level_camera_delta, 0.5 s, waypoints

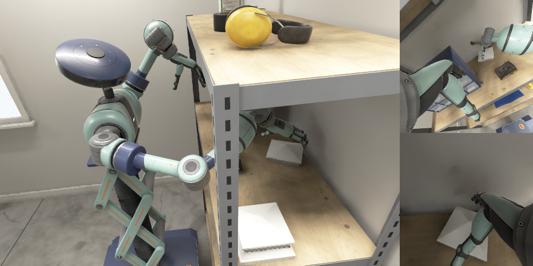R 296 554 829, 16 92 37, 92 0 -39, 96, tips 15 -36 106, 21 130 107, 4 130 108, -13 130 104. L -68 338 943, 0 100 0, -100 0 -9, 96, tips 15 12 123, 21 -106 124, 4 -106 125, -13 -107 122. Camera 1721, -4 51 86, 100 8 0

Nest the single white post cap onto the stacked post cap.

R513528497500501500500t500500500i500500500m500500500r500500500 L500500500
